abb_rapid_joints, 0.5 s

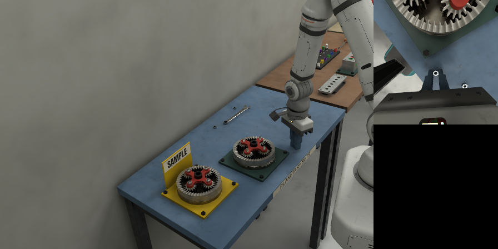R joints 34 30 139 -1 11 -83, 338 -189 14, -1 0 -100, 76 -65 -1, 13. Torso joints 538. Base. Camera 143 881 814, 42 -73 -54, -89 -44 -11
MoveAbsJ [34.0,30.3,139.4,-0.9,10.9,-82.7], vmax, fine, tool0;
g_MoveTo 12.8;
Set_torso [538.3];
Set_base [0.0,0.0,0.0];

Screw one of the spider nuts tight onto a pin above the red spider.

MoveAbsJ [32.7,27.0,139.1,-0.8,14.5,-84.5], vmax, fine, tool0;
g_MoveTo 7.1;
